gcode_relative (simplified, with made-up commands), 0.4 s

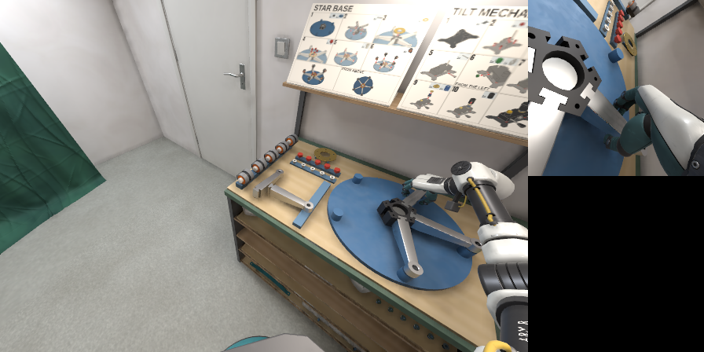R 471 -711 76, 14 -28 -95, 93 38 2, 40, tips 14 20 124, 24 75 125, 6 75 126, -10 42 58, -22 41 53. Base. Head -13 35. Camera 138 -26 608, 72 -18 -67, -22 -98 2

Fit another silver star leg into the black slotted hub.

G91 G1 X0.4 Y0.7 Z15.1 A0.0 B0.0 C0.0 S29.7
M100 (thumb) 0.8 11.2 -1.0
M100 (index) 0.0 -5.2 -1.0
M100 (middle) 0.0 -6.1 -2.0
M100 (ring) 0.2 -0.6 3.7
M100 (little) 1.1 -2.8 3.3
